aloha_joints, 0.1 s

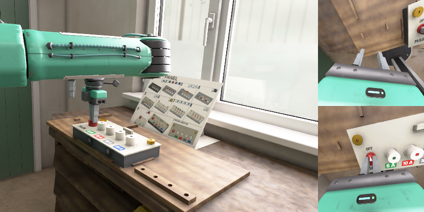R joints 93 11 -98 97 -88 82 -94, 518 56 871, 0 0 -100, -1 -100 0, 11. L joints 103 55 -102 114 -83 86 -152, 526 262 937, -1 0 -100, -50 -87 0, 40. Torso joints 556. Base. Camera 40 -778 1145, 69 69 -21, 71 -70 8
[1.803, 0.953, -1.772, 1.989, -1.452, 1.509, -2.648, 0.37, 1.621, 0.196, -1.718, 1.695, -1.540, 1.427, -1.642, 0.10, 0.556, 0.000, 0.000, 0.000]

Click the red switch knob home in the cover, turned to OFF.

[1.803, 0.955, -1.772, 1.992, -1.453, 1.509, -2.646, 0.37, 1.623, 0.195, -1.714, 1.693, -1.532, 1.431, -1.644, 0.00, 0.557, 0.000, 0.000, 0.000]
